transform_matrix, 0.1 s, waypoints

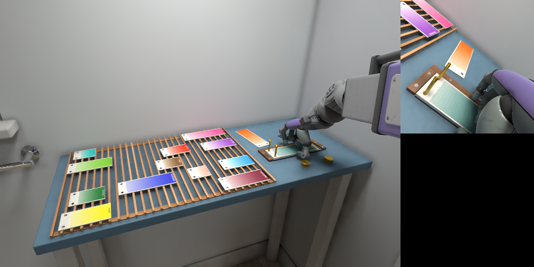R 659 -260 7, 0 3 -100, 100 1 0, 25, tips 16 17 106, 16 79 105, 7 36 86, -9 31 79, -18 32 70. Base. Camera 142 208 396, 84 -29 -45, -33 -95 -1
matrix: -0.010 1.000 -0.001 0.659 0.999 0.010 0.033 -0.260 0.033 0.000 -0.999 0.007; gripper: 0.025; thumb: 0.016 0.017 0.106; index: 0.016 0.079 0.105; middle: 0.007 0.036 0.086; ring: -0.009 0.031 0.079; little: -0.018 0.032 0.070
base: 0.000 0.000 0.000

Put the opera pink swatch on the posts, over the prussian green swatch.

matrix: -0.010 1.000 -0.001 0.659 0.999 0.010 0.033 -0.261 0.033 0.000 -0.999 0.051; gripper: 0.026; thumb: 0.016 0.016 0.107; index: 0.015 0.080 0.106; middle: 0.007 0.036 0.087; ring: -0.009 0.031 0.078; little: -0.018 0.033 0.070
base: 0.000 0.000 0.001
